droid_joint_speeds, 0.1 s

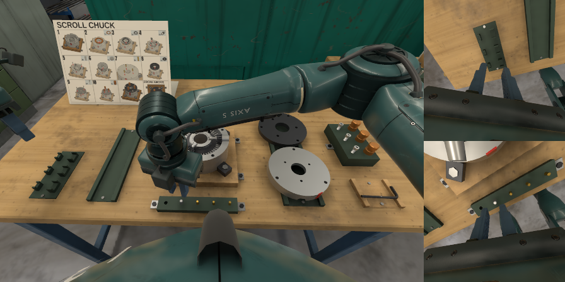R joints 92 0 -97 102 -89 83 -63, 322 84 941, 0 -1 -100, -28 -96 1, 20. L joints 81 79 -69 101 -90 101 -8, 409 443 1027, 1 0 -100, -49 -87 -1, 29. Torso joints 403. Base. Head 2 47. Camera 109 2 1331, 68 2 -73, 3 -100 0

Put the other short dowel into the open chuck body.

[-0.09, -0.01, -0.10, -0.01, -0.11, -0.08, 0.01, 0.81, 0.00, 0.00, 0.00, 0.00, 0.00, 0.00, 0.00, 0.74, 0.000, 0.000, 0.000, 0.00, 0.00, 0.00]
